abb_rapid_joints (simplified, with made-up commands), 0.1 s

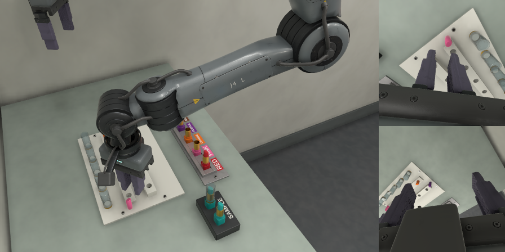R joints 28 -14 -26 69 2 -99 27, 534 22 265, 0 0 -100, 0 -100 0, 94. L joints -19 -6 20 98 -8 -79 -120, 289 341 81, 1 0 -100, 96 -29 1, 22. Torso joints 676. Base. Camera 108 760 668, 9 -72 -69, -99 -11 -1
T_ROB_R: MoveAbsJ [27.7,-14.1,-25.7,68.7,2.3,-99.5,26.8], v10, fine, tool0;
T_ROB_R: g_MoveTo 94.0;
T_ROB_L: MoveAbsJ [-18.6,-5.7,20.4,98.4,-7.7,-78.7,-120.3], v10, fine, tool0;
T_ROB_L: g_MoveTo 22.3;
Set_torso [676.4];
Set_base [0.0,0.0,0.0];

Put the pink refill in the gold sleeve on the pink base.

T_ROB_R: MoveAbsJ [27.7,-14.1,-25.6,68.6,2.3,-99.5,26.7], v10, fine, tool0;
T_ROB_L: MoveAbsJ [-15.9,-4.9,21.3,94.9,-6.6,-77.7,-119.0], v150, fine, tool0;
